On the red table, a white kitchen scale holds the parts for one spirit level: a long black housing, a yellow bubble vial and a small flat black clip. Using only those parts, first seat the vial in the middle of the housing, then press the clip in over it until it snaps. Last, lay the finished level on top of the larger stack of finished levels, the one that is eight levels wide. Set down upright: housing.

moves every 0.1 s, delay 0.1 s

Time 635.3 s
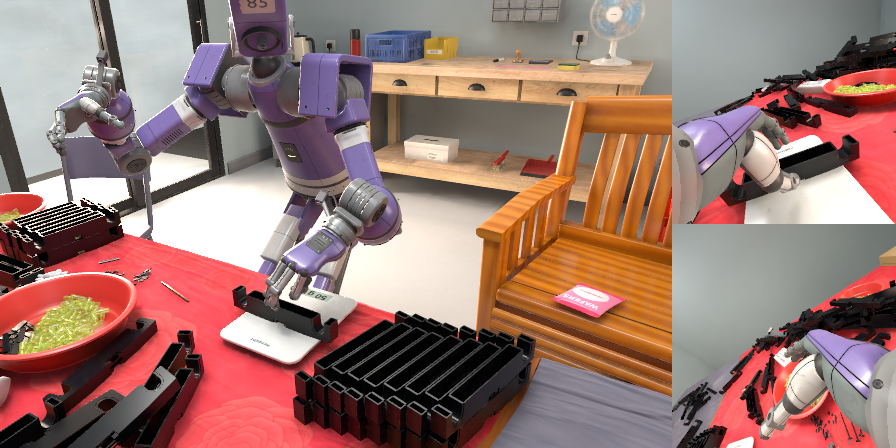C523 R376560510562538432424509436096t515488623i521606624m504606625r487607622e355598607 L473625451458591497553527581047t515484624i523422625m506422625r490460566e522623533

L499512500
L499506500
hold
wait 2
Lt500495500i500506500m500505500
Lt500489500i500511500m500511500
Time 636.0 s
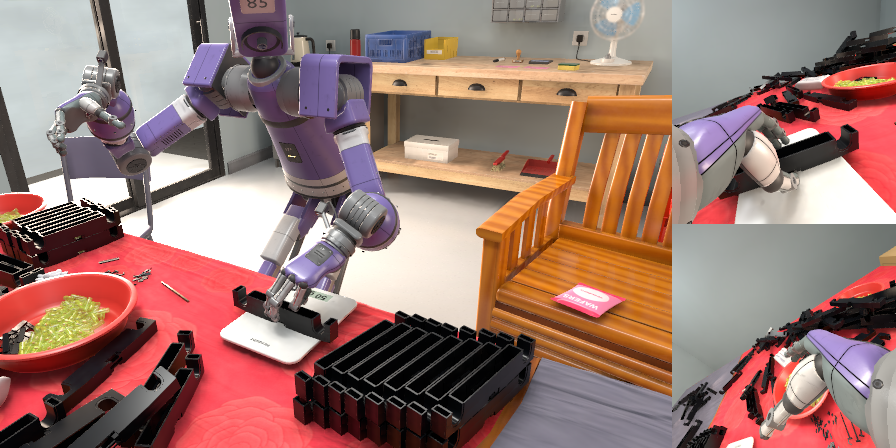C523 R376560510562538431424509436096t515488623i521606624m504606625r487607622e355598607 L472629451458591497552527581047t515484624i523422625m506422625r490460566e521625535

Li500512500m500512500
Lt500490500i500512500m500512500
Lt500491500i500506500m500505500
Lt500495501m500505500
Lt500499499i500503499m500502499
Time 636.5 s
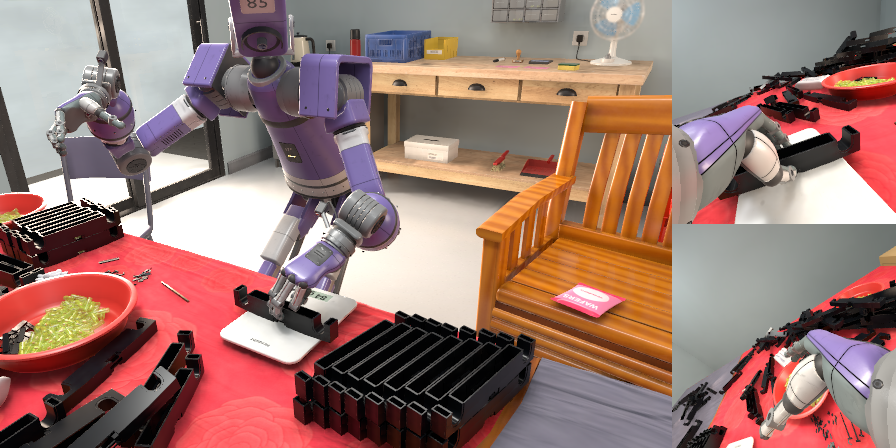C523 R376560510562538432424509436096t515488623i521606624m504606625r487607622e355598607 L472629451458591497552527581022t515473624i524436626m506436626r490460566e521625535

Lt500493498i499507498m500505498r500500498
Lt501486495i499509497m500507496r500500497
Lt501484495i499509497m500507497
Lt502483495i499510497m499508497r500500497
Lr500500497
